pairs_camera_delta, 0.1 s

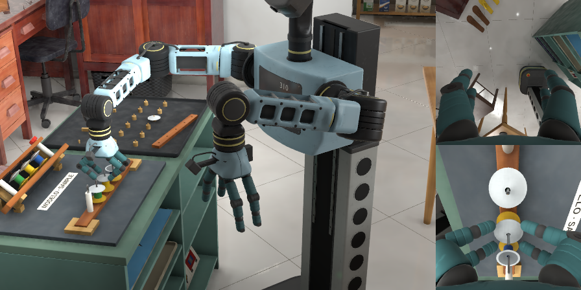R -318 97 1869, 2 90 43, -98 -7 20, 32, tips 19 -24 109, 19 24 109, -19 24 109, -19 -24 109. L 25 122 1299, 3 90 43, -51 -36 78, 112, tips 19 66 131, 19 -66 131, -19 -66 131, -19 66 131. Base. Camera 947, -2 -90 -43

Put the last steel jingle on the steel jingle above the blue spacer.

R: position x=+0 y=-8 z=-4 grip=+1 thumb thumb_x=+0 thumb_y=+0 thumb_z=+0 index index_x=+0 index_y=+0 index_z=+0 middle middle_x=+0 middle_y=+0 middle_z=+0 ring ring_x=+0 ring_y=+0 ring_z=+0 | L: position x=+0 y=+0 z=+0
